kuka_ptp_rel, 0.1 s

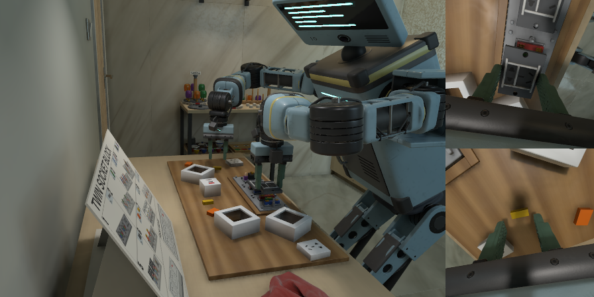R joints 124 49 -108 109 -91 76 -21, 485 -244 67, 0 0 -100, 99 -17 0, 43. L joints 116 32 -96 124 84 -85 5, 387 99 87, 1 0 -100, -100 -7 -1, 55. Torso joints 386. Base. Camera 685 1006 460, -17 -95 -28, -99 16 3

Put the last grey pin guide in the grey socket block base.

R: PTP_REL {A1 0.14, A2 0.08, A3 0.06, A4 0.11, A5 0.05, A6 0.09, A7 0.01}
L: PTP_REL {A1 -0.21, A2 -0.81, A3 -0.52, A4 0.06, A5 -0.65, A6 0.24, A7 1.34}
L: GRIP(48.3)
SET_torso({t1 -0.8})
